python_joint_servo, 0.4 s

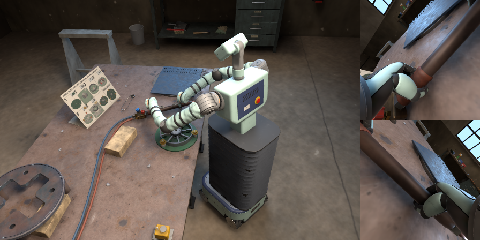R joints 83 -1 -91 58 74 -100 146, 512 92 12, -1 0 -100, 89 -46 0, 0, tips 15 38 100, 20 45 103, 5 38 100. L joints 40 40 -25 73 71 -63 6, 604 271 11, -1 0 -100, -89 46 1, 10, tips 15 -29 102, 19 -53 104, 6 -50 103. Torso joints 229. Base. Camera -805 1059 1361, 60 -44 -67, -63 -77 -7
right.servo_j([1.444, -0.015, -1.584, 1.018, 1.294, -1.739, 2.542])
right.gripper.move(0.000)
right.move_thumb(0.015, 0.038, 0.100)
right.move_index(0.020, 0.045, 0.103)
right.move_middle(0.005, 0.038, 0.100)
left.servo_j([0.700, 0.693, -0.443, 1.273, 1.246, -1.104, 0.109])
left.gripper.move(0.010)
left.move_thumb(0.015, -0.029, 0.102)
left.move_index(0.019, -0.053, 0.104)
left.move_middle(0.006, -0.050, 0.103)
torso.move(0.229)
base.move(0.000, 0.000, 0.000)

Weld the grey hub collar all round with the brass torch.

right.servo_j([1.447, -0.046, -1.578, 0.964, 1.280, -1.715, 2.517])
right.move_thumb(0.015, 0.055, 0.092)
right.move_index(0.017, 0.030, 0.097)
right.move_middle(0.004, 0.034, 0.098)
left.servo_j([0.690, 0.693, -0.447, 1.313, 1.222, -1.114, 0.154])
left.gripper.move(0.000)
left.move_thumb(0.016, -0.051, 0.091)
left.move_index(0.017, -0.039, 0.099)
left.move_middle(0.005, -0.042, 0.098)
